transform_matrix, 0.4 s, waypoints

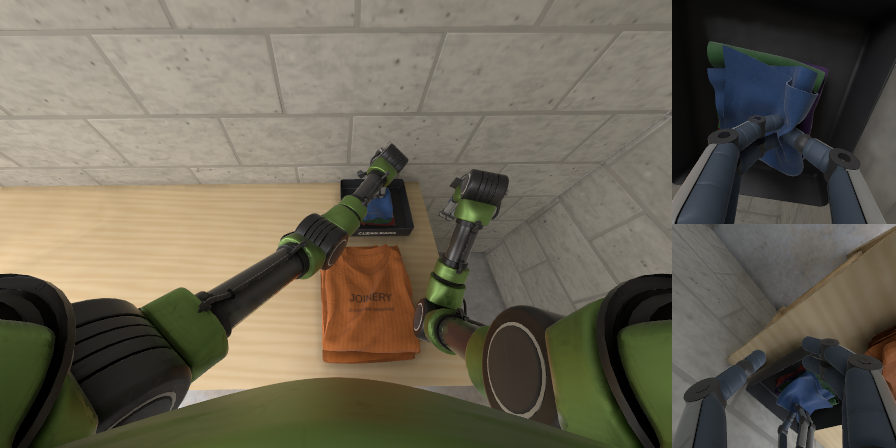R 539 -373 173, 17 0 -99, -83 53 -14, 39, tips 0 -29 145, 12 28 147, -12 27 146. L 681 -160 77, -3 0 -100, 100 9 -3, 0, tips 0 6 143, 12 -9 145, -12 -9 145. Base. Head 0 58. Camera 103 -2 771, 53 0 -85, 0 -100 0
right matrix: -0.526 -0.833 0.171 0.539 -0.846 0.534 0.001 -0.373 -0.092 -0.144 -0.985 0.173; gripper: 0.039; thumb: 0.000 -0.029 0.145; index: 0.012 0.028 0.147; middle: -0.012 0.027 0.146
left matrix: -0.093 0.995 -0.033 0.681 0.996 0.094 0.003 -0.160 0.006 -0.033 -0.999 0.077; gripper: 0.000; thumb: 0.000 0.006 0.143; index: 0.012 -0.009 0.145; middle: -0.012 -0.009 0.145
base: 0.000 0.000 0.000
head: 0.000 1.011

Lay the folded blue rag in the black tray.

right index: 0.012 0.027 0.147; middle: -0.012 0.028 0.146
left matrix: -0.069 0.998 0.003 0.694 0.998 0.069 -0.004 -0.161 -0.004 0.002 -1.000 0.063; thumb: 0.000 -0.007 0.137; index: 0.012 0.002 0.140; middle: -0.012 0.003 0.140
